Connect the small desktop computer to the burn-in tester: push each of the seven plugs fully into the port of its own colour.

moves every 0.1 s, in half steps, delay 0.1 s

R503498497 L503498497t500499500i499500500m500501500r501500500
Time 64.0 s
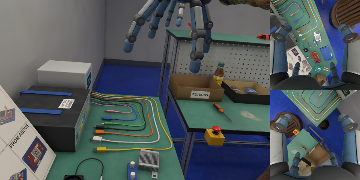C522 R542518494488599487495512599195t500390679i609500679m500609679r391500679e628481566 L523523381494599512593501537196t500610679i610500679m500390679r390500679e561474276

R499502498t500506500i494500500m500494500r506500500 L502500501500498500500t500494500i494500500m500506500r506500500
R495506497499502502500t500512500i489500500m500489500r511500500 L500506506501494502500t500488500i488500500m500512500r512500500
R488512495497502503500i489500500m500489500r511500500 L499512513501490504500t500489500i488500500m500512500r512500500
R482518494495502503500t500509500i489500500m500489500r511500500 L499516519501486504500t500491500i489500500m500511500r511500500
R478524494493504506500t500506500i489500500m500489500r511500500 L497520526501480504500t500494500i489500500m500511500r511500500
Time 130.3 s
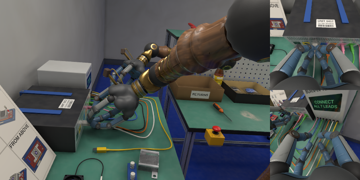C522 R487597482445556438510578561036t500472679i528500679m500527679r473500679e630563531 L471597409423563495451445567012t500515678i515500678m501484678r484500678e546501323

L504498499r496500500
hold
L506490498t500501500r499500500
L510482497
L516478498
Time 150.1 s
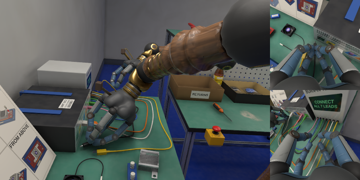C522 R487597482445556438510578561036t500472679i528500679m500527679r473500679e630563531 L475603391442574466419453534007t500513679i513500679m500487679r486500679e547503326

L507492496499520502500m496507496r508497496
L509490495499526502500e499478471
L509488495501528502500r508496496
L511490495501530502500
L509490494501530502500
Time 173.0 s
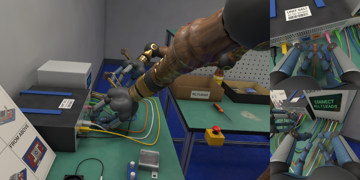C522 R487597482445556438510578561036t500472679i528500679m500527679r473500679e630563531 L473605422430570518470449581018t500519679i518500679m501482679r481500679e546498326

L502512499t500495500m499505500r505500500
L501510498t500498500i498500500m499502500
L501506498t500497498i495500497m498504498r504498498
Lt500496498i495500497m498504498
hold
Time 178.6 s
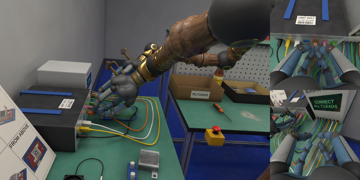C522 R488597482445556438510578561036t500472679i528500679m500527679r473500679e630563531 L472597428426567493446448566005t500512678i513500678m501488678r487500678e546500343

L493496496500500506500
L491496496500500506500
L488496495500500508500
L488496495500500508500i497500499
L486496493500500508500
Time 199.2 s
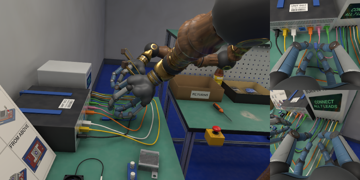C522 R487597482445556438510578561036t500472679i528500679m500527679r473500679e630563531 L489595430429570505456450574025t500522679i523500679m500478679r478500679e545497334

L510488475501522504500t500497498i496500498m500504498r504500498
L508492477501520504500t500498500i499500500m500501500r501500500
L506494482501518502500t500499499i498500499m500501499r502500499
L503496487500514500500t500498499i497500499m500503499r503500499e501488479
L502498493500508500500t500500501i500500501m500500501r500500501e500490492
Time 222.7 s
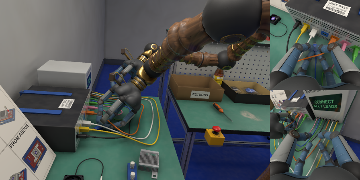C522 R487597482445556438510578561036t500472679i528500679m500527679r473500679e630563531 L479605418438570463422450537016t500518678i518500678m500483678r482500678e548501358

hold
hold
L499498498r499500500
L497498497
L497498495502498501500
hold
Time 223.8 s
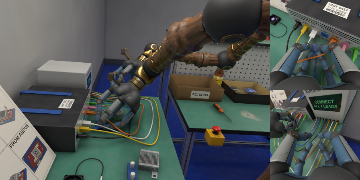C522 R487597482445556438510578561036t500472679i528500679m500527679r473500679e630563531 L478605418438570463422449536019t500519679i519500679m500481679r481500679e548500358

hold
hold
L502498499500494500500
L501500502500490500500
L503502503500492500500
L502502501t500498500i497500500m500503500r503500500
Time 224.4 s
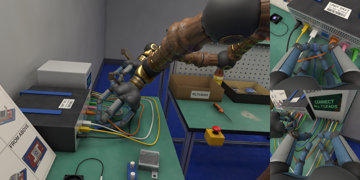C522 R487597482445556438510578561036t500472679i528500679m500527679r473500679e630563531 L478605418440570461420450532019t500519679i519500679m500481679r481500679e549502361

L501506498t500496500i495500500m500505500r505500500
L501510498t500496500m500505500
L501508498t500496500i495500500m500504500r504500500
Lt500498499i496500498m499502499r502499499
L501504496t500497498i495500497m498504498r503498498
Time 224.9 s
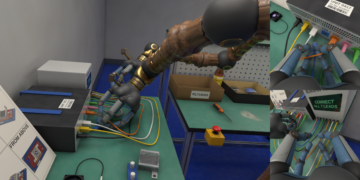C522 R488597482445556438510578561036t500472679i528500679m500527679r473500679e630563531 L479606418441570460420450531008t500514679i514500679m502487678r487502678e550503362

Li495500497m498504498r504498498
hold
Lr503498499
hold
L501500496t500498500
L501498496
L501496496
L501496498t500498499
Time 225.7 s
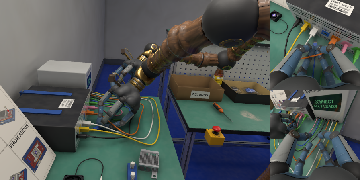C522 R487597482445556438510578561036t500472679i528500679m500527679r473500679e630563531 L479606418441570460420450532006t500513678i512501678m501488678r487502678e549503361

L501494498
hold
L501494498
L502494499
L502492499
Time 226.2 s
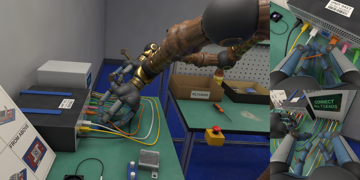C522 R487597482445556438510578561036t500472679i528500679m500527679r473500679e630563531 L478606418440570460420450532006t500513678i512501678m501487678r487501678e549502361

L502490499
L504488499
L504488499
L504488499
L506490500
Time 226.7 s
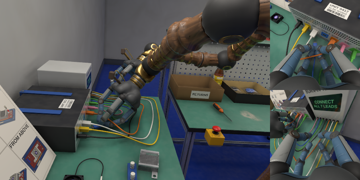C522 R487597482445556438510578561036t500472679i528500679m500527679r473500679e630563531 L479603418440570460420449532006t500513678i512501678m501487678r487501678e549501360

L506494500
L504496499
hold
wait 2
L504498499501504502500
L501496498501510502500
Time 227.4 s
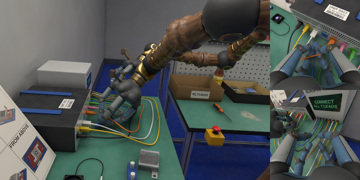C522 R487597482445556438510578561036t500472679i528500679m500527679r473500679e630563531 L479602419440570460420449532006t500513678i512501678m501487678r487501678e549500360

L501494496500518500500
L501492496500524500500
L499492496500528500500
L501492496500528500500
L500492494500526500500
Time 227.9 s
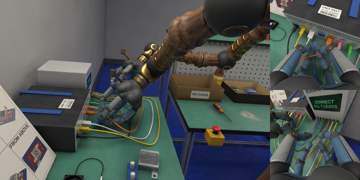C522 R487597482445556438510578561036t500472679i528500679m500527679r473500679e630563531 L478601419433569473428449548006t500513678i512501678m501487678r487501678e546495351

L497490497500526500500
L497490495500528500500
L494488493502526501500
L492486494502526501500
L490486494500524500500
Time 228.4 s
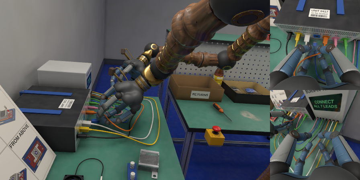C522 R487597482445556438510578561036t500472679i528500679m500527679r473500679e630563531 L477599418428569491443449564006t500513678i512500678m501487678r487501678e545489340

L491488496500518500500
L493492498502512499500
L495494497502508499500
L495494497500504500500
hold
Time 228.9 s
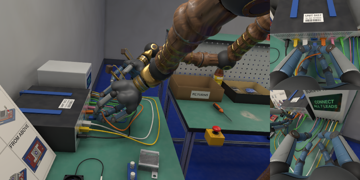C522 R487597482445556438510578561036t500472679i528500679m500527679r473500679e630563531 L474597418428569501452449571006t500513678i512500678m501487678r487501678e544486335

hold
L501496498
hold
hold
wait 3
L502502499500496508500e501510518
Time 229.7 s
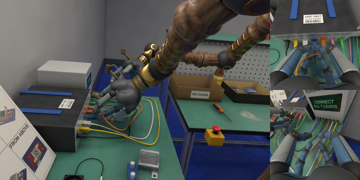C522 R487597482445556438510578561036t500472679i528500679m500527679r473500679e630563531 L474597418428569501452449571006t500513678i512500678m501487678r487501678e544486335

L502504499500492516500
L502502499500494515500
L501502498501496510500
hold
hold
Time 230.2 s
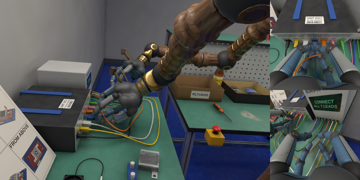C522 R487597482445556438510578561036t500472679i528500679m500527679r473500679e630563531 L474598418421561498454444569006t500513678i512500678m501487678r487501678e545490339

hold
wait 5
L500498500
hold
L500498500
L498496499
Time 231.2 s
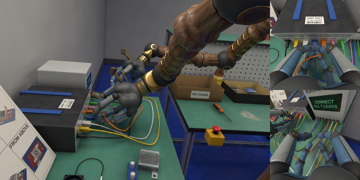C522 R487597482445556438510578561036t500472679i528500679m500527679r473500679e630563531 L474598418421561497454444569006t500513678i512500678m501487678r487501678e545490339

hold
L497498497499500502500
L497498497500500506500
L495496497500500506500
L493496498500500506500
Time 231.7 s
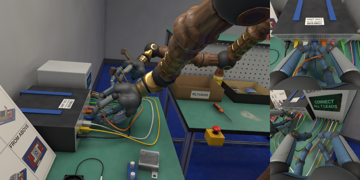C522 R488597482445556438510578561036t500472679i528500679m500527679r473500679e630563531 L473597418419559497456443569007t500513678i512500678m500487679r487500678e545490340

L493496496500500508500
L491496496500500508500
L489494497500498508500
L484494496500498508500
L484496496500500508500
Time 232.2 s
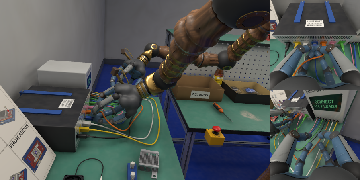C522 R488597482445556438510578561036t500472679i528500679m500527679r473500679e630563531 L472597418416555497459441569008t500512678i511500678m499485679r486499679e545492341

L484496494500500508500
L481496493500500508500
L478494494500500508500
L476494494
L473494493500498506500
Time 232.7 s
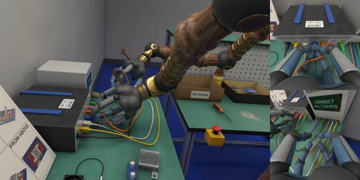C522 R488597482445556438510578561036t500472679i528500679m500527679r473500679e630563531 L472597418415552498461440570009t500512678i511500678m497484680r484498679e545493341

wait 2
L475492492
hold
L477492492
L479490491
hold
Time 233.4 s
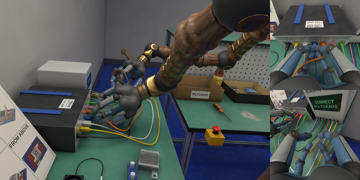C522 R488597482445556438510578561036t500472679i528500679m500527679r473500679e630563531 L472597418415552497461440570010t500512678i511500678m497483680r484498679e545493341

hold
hold
hold
hold
L490496494
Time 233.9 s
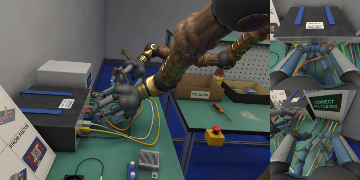C522 R488597482445556438510578561036t500472679i528500679m500527679r473500679e630563531 L471596418414552497461440570009t500512678i511500678m498484679r485498679e545493341

L495498497
L499498498
L504498499
Lt500501500i500500499m500503499r503500499
Lt500504501i504500501m500498500r498500500
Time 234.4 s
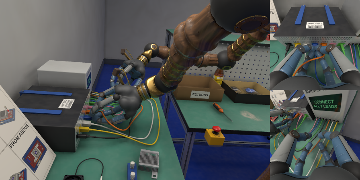C522 R487597482445556438510578561036t500472679i528500679m500527679r473500679e630563531 L471597418414551497462439569006t500512678i511500678m500487679r487500678e545494341

Lt500506501i507500501m500495500r495500500
Lm500494500r495500500
Lr495500501
L504496499m500496501
L508494498r498501501
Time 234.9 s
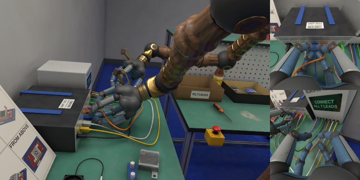C522 R487597482445556438510578561036t500472679i528500679m500527679r473500679e630563531 L471597418414550497462439569018t500518679i518500679m500481678r481499679e545494341

L514492498501500496500t500502500i503500500m500496500r497501500
L523492502501500487500m500496500r497502500e498480501
L532490504502500483500t500503500m500496500r497501499
L536492505501500481500i502500500m500496500r497501499
L537496507501500479500t500502500m500499500
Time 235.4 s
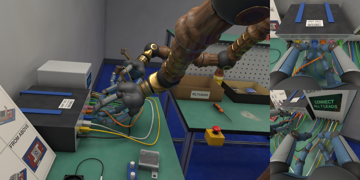C522 R487597482445556438510578561036t500472679i528500679m500527679r473500679e630563531 L476595418418557497457442569024t500520679i521500678m500477679r477500679e545490340

L533496508501500479500m500501500r499501500
L532496510501500479500r501501500
L533496514501500481500r502500500
L531496515500500484500m500501500
L526494514501500487500r502499500
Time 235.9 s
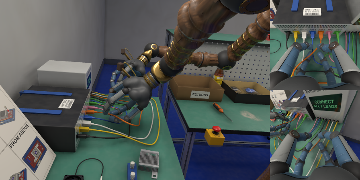C522 R487597482445556438510578561036t500472679i528500679m500527679r473500679e630563531 L486595422431572498446451569026t500522679i522500678m500477679r476501679e544485338

L522494511502500491500
L514496507500500494500
L509496504
L504498501499500498500
L504498499
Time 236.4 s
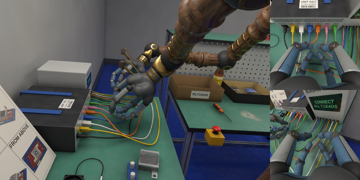C522 R487597482445556438510578561036t500472679i528500679m500527679r473500679e630563531 L490595425436576498443454569026t500522679i522500678m500477679r478500679e544484339

hold
hold
hold
L493496504501500502500m500501500
L482492511501500504500t500497498i496500498m500505498r504500498
L472490520500500506500t500498500i499500500m500502500r502500500e502500531
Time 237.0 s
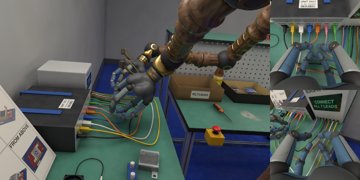C522 R487597482445556438510578561036t500472679i528500679m500527679r473500679e630563531 L489594426435576498444454569025t500522679i522500678m500478679r478500679e544484340

L465488524500500508500t500499499i499500499m500502499r502500499
L464488528501500510500t500499500i498500499m500502499r502500499
L462492527501500510500t500499501i500500501m500501501r501500501
L462496527499500511500t500499500i499500500m500501500r501500500
L463500524501500510500t500499499i498500499m500503499r502500499
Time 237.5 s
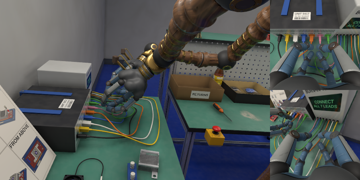C522 R487597482445556438510578561036t500472679i528500679m500527679r473500679e630563531 L478592433430571497447450569020t500520679i520500678m500481678r481500678e545487349

L470508520500500508500t500499500i501500500m501500500r499500500
L476514511500500506500t500498499i498500499m500503498r503500499
L487516506m500502499
L494514500t500500501i501500501m500500501r499500501
L497510497t500498502i499500502m500501502r502500502
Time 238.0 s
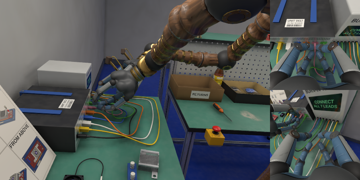C522 R487597482445556438510578561036t500472679i528500679m500527679r473500679e630563531 L471595437426567496449448569015t500518677i518500677m500483677r483500677e546491354

L497506497i499500502m500501502
Lt500495500i497500501m500504501r504500501
Li495500500m500504500r504500500
Lt500498499i497500499m500503499r503500499
Lt500496498i495500497m500506496r507500496
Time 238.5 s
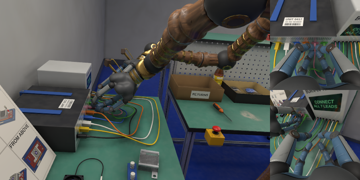C522 R487597482445556438510578561036t500472679i528500679m500527679r473500679e630563531 L470597437426567497450448569009t500513679i516500679m501485680r485500680e547493355

Li496500497
Lm499506497r506499497
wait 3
L499498498
L497496497
L495496497
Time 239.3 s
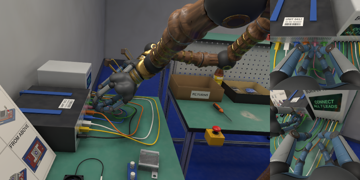C522 R488597482445556438510578561036t500472679i528500679m500527679r473500679e630563531 L470597437426567497449448569006t500512678i513500677m501486679r486501679e547493355

L493496496
L493498498
L493496496
L491496496
L488496495501500502500
